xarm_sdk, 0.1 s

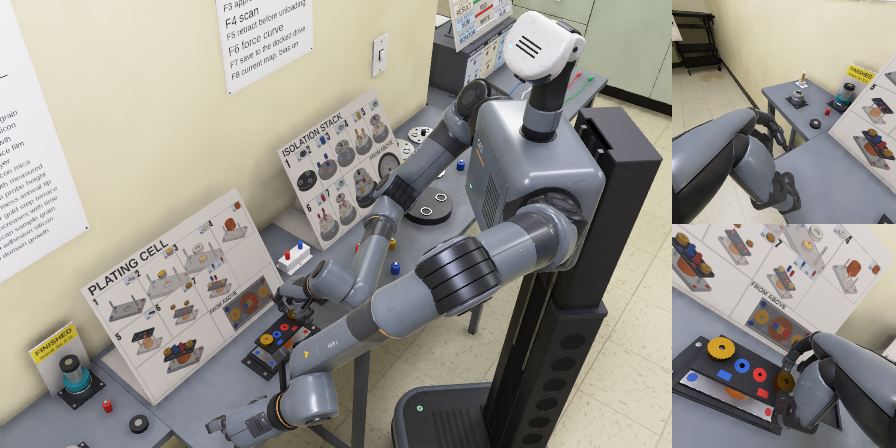R 525 21 59, 1 0 -100, 64 -77 0, 11, tips 17 27 108, 25 63 109, 6 45 63, -14 43 56. L 637 310 129, 24 -60 -77, -86 -50 12, 23, tips 17 -19 108, 26 -73 109, 6 -44 75, -13 -41 67. Base. Camera 505 948 1167, -6 -74 -67, -100 8 0
right.set_servo_cartesian([524.7, 20.9, 59.3, 180.0, -0.4, 39.6])
right.set_gripper_position(94)
right.move_thumb(16.5, 26.9, 107.8)
right.move_index(25.4, 63.4, 109.2)
right.move_middle(5.6, 44.8, 63.3)
right.move_ring(-13.6, 42.9, 56.0)
left.set_servo_cartesian([636.8, 309.6, 129.0, 171.3, -39.1, -54.6])
left.set_gripper_position(205)
left.move_thumb(17.4, -18.8, 107.5)
left.move_index(26.4, -73.3, 109.3)
left.move_middle(5.6, -43.6, 74.6)
left.move_ring(-13.1, -40.6, 66.9)
base.move(0.0, 0.0, 0.0)

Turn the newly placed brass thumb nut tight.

right.set_servo_cartesian([523.8, 20.0, 59.1, 179.6, 0.0, 35.1])
right.set_gripper_position(0)
right.move_thumb(19.5, 37.1, 103.7)
right.move_index(24.4, 51.9, 104.0)
right.move_middle(5.6, 44.8, 63.2)
right.move_ring(-13.5, 42.9, 55.9)
left.set_servo_cartesian([636.7, 308.9, 129.4, 171.3, -39.0, -54.6])
left.move_thumb(17.5, -18.7, 107.5)
left.move_index(26.6, -73.3, 109.2)
left.move_middle(5.6, -44.2, 74.3)
left.move_ring(-13.2, -40.6, 67.0)
